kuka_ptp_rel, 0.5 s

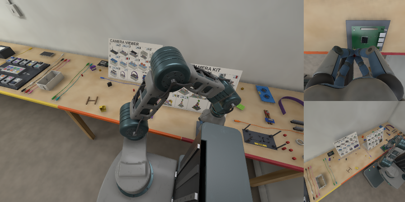R joints 74 83 20 110 0 51 68, -228 -306 84, 1 0 -100, -71 70 0, 7, tips 0 -13 157, 13 0 157, 0 13 157, -13 0 156. Torso joints 553. Base. Head -74 50. Camera -40 89 720, 17 -61 -77, -96 -27 0

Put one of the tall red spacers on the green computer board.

PTP_REL {A1 -0.38, A2 0.78, A3 0.96, A4 1.21, A5 -0.64, A6 -2.74, A7 0.08}
GRIP(0.0)
